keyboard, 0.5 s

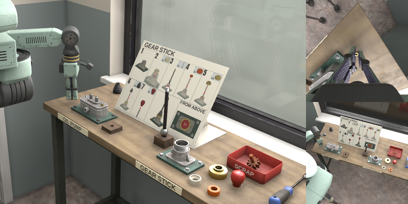R -297 662 1555, 0 100 0, -7 0 100, 6. Base. Camera 700, 2 40 92, 100 -5 0

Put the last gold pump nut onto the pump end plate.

> d16 r70 s13 e12 x6
